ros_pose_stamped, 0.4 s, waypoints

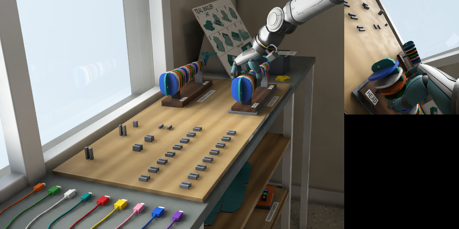R 536 -229 96, 1 -26 -97, 100 0 1, 37, tips 11 5 104, 12 72 105, 5 38 52. Base. Camera 167 987 457, 43 -84 -34, -90 -43 -6
pose: {position: {x: 0.5362, y: -0.2292, z: 0.0960}, orientation: {x: 0.703, y: 0.699, z: -0.088, w: 0.098}}
gripper: {position: 0.0373}
thumb: {thumb_x: 0.0112, thumb_y: 0.0049, thumb_z: 0.1043}
index: {index_x: 0.0124, index_y: 0.0717, index_z: 0.1054}
middle: {middle_x: 0.0053, middle_y: 0.0381, middle_z: 0.0515}
base: {forward: 0.0000, left: 0.0000, turn_left: 0.000}

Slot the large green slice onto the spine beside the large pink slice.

pose: {position: {x: 0.5335, y: -0.2283, z: 0.0860}, orientation: {x: 0.703, y: 0.700, z: -0.090, w: 0.092}}
gripper: {position: 0.0378}
thumb: {thumb_x: 0.0127, thumb_y: 0.0051, thumb_z: 0.1043}
index: {index_x: 0.0124, index_y: 0.0743, index_z: 0.1054}
middle: {middle_x: 0.0054, middle_y: 0.0370, middle_z: 0.0638}
base: {forward: -0.0001, left: -0.0001, turn_left: 0.000}
